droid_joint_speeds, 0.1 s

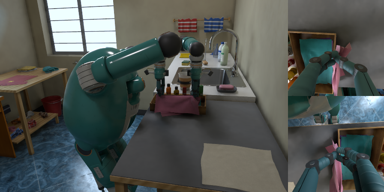R joints 128 20 -81 111 108 -76 23, 244 113 110, -1 0 -100, -5 100 0, 0, tips 0 -2 143, 12 9 144, -12 6 146. L joints 103 61 -71 113 -80 91 -11, 427 130 113, 1 1 -100, 5 -100 -1, 0, tips 0 5 143, 12 -2 147, -12 -8 143. Torso joints 453. Base. Camera 516 -1000 524, -29 89 -35, 95 30 -4

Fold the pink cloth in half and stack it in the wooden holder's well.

[-0.02, -0.16, -0.05, -0.13, -0.06, 0.04, 0.02, 1.00, 0.000, 0.000, 0.000, 0.000, 0.000, 0.000, 0.000, 0.000, 0.000, -0.09, 0.10, -0.01, 0.07, -0.06, -0.05, -0.05, 1.00, 0.000, 0.000, 0.000, 0.000, 0.000, 0.000, 0.000, 0.000, 0.000, 0.000, 0.000, 0.000, 0.00]
